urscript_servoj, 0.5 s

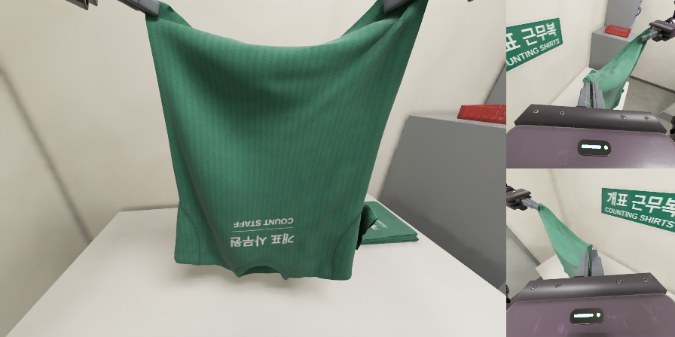R joints 164 41 -120 62 -44 64 -71, 520 -198 779, 54 77 -34, 82 -58 0, 3. L joints 165 41 -120 62 -44 64 -71, 518 199 779, 54 -77 -34, -82 -57 0, 3. Torso joints 705. Base. Head 3 24. Camera 147 5 651, 91 5 -41, 5 -100 0
servoj([2.8685, 0.7214, -2.0931, 1.0793, -0.7614, 1.1150, -1.2324]) # right
rq_move(247) # right
servoj([2.8721, 0.7220, -2.0938, 1.0798, -0.7654, 1.1209, -1.2334]) # left
rq_move(248) # left
set_torso([0.705])
set_base([0.000, 0.000, 0.0000])
set_head([0.0537, 0.4177])

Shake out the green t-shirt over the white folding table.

servoj([2.8804, 0.6623, -2.1570, 0.9836, -0.7612, 1.2083, -1.2585]) # right
rq_move(241) # right
servoj([2.8880, 0.6664, -2.1548, 0.9940, -0.7697, 1.2018, -1.2562]) # left
rq_move(241) # left
set_head([0.0525, 0.4199])
